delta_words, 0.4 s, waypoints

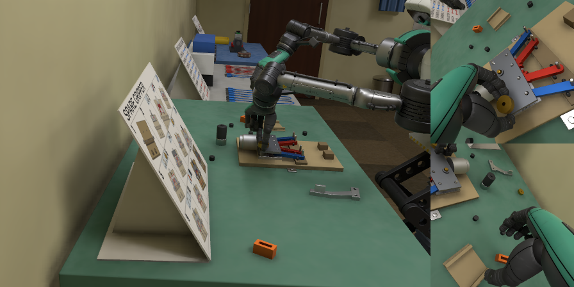R 198 319 1390, 1 100 1, -87 1 -50, 67, tips 15 6 125, 21 88 126, 4 88 126, -12 88 122, -28 90 109. L 152 392 1088, 0 100 -2, 0 -2 -100, 31, tips 15 -24 125, 23 -70 125, 6 -70 125, -10 -40 63, -22 -40 56. Base. Camera 446, 2 35 94, 100 -5 0

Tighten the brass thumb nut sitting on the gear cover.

R right 1 near 1 tipaway 0 close 1t500501500i500499500m500500500r500500500 L right 2 up 1 away 1 tipaway 1 ccw 47 open 1t500500500m500501500r500500503l501500503 B500500500
